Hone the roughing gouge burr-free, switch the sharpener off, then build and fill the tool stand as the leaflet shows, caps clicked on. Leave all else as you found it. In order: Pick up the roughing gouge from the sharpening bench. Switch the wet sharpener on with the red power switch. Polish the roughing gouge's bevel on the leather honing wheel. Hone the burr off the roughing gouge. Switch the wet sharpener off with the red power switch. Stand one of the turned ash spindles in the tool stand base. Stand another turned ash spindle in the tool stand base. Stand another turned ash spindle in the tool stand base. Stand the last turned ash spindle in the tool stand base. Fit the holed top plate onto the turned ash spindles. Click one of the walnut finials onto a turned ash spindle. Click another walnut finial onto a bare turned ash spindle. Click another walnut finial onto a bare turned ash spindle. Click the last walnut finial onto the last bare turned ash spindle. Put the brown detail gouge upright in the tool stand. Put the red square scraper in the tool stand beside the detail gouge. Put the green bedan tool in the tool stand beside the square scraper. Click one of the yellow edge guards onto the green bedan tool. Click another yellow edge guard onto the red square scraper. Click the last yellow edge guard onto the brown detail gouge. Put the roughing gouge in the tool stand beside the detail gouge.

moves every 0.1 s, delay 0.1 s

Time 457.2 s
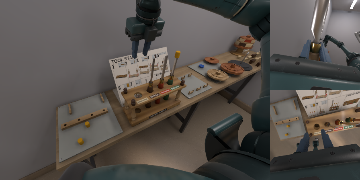C543 R498552348488597523588500547036e576513322 L390505262555469578582499442026e386593210 E475542

R464524482
R466529482
R468534483
R469537484e471506508
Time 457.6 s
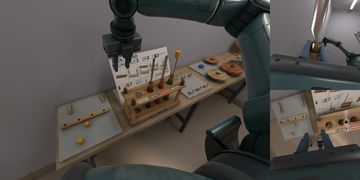C543 R482564340488597523588500547036e562514327 L390505262555469578582499442026e386592210 E475542

R470538485
R470539486
R470540488
R470540490
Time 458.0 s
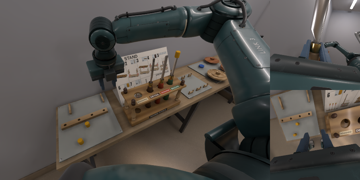C543 R468581333488597523588500547036e547519330 L390505262555469578582499443026e386592210 E475542

R470540492e465517502
R470541494e465518500
R470541497
R470542498
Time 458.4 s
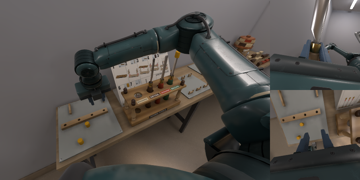C543 R455600330488597523588500547036e531529330 L390505262555469578582499443026e386592210 E475542

R470541499
R470541500
R470541500e468526489
R472538500e469525486
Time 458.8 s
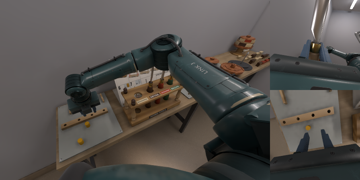C543 R441618329488597522588500547036e516541326 L390505262555469578582499443026e386592210 E475542

R483523500
hold
R501500501
hold
